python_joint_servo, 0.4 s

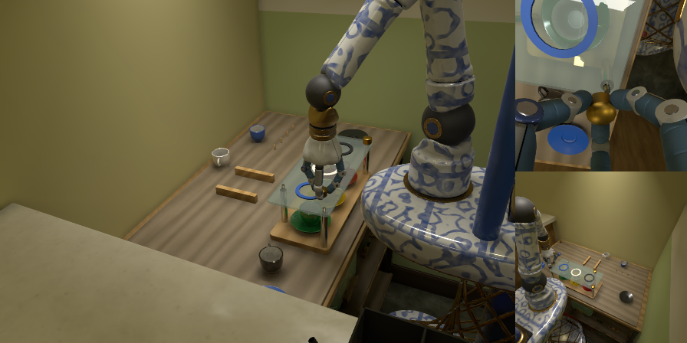R joints 29 8 64 139 -12 39 -116, 300 153 205, 1 -1 -100, -94 33 -1, 20, tips 0 -18 146, 16 9 146, -16 9 146. Torso joints 575. Base. Camera -21 1014 839, 42 -74 -53, -89 -46 -7
arm.servo_j([0.500, 0.132, 1.120, 2.418, -0.208, 0.673, -2.028])
arm.gripper.move(0.020)
arm.move_thumb(0.000, -0.018, 0.146)
arm.move_index(0.016, 0.009, 0.146)
arm.move_middle(-0.016, 0.009, 0.146)
torso.move(0.575)
base.move(0.000, 0.000, 0.000)

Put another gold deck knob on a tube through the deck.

arm.servo_j([0.485, 0.133, 1.135, 2.438, -0.202, 0.657, -2.025])
arm.gripper.move(0.005)
arm.move_thumb(0.000, -0.004, 0.139)
arm.move_index(-0.003, -0.001, 0.136)
arm.move_middle(0.003, -0.002, 0.135)
